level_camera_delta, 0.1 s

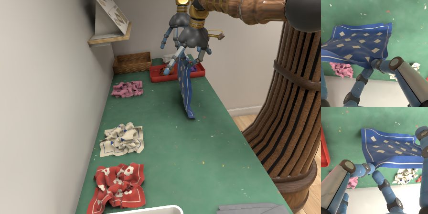R 72 358 1189, -14 97 -22, -53 -25 -81, 0, tips 0 -13 176, 116 0 177, 0 6 172, -116 0 177. L 93 359 921, -17 97 19, 66 26 -71, 0, tips 0 3 175, 146 0 158, 0 -16 175, -146 0 158. Base. Camera 644, -5 52 85, 99 10 0

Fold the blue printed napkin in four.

R485508499500500501500t500513491i500500500m500485489r500500500 L485508499500500501501t500497498i500500500m500509495r500500500 B500500500
